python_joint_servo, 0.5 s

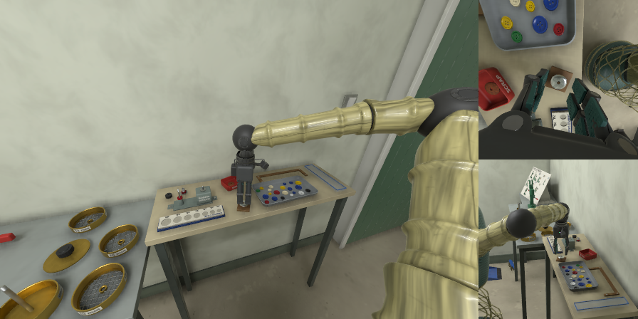R joints 144 53 46 125 -64 -76 -6, 573 -245 62, 1 0 -100, -89 46 -1, 46. Torso joints 437. Camera 134 -37 465, 82 -35 -46, -39 -92 0
arm.servo_j([2.516, 0.926, 0.802, 2.185, -1.117, -1.328, -0.104])
arm.gripper.move(0.046)
torso.move(0.437)

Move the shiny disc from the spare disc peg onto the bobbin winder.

arm.servo_j([2.474, 0.924, 0.791, 2.204, -1.163, -1.288, -0.080])
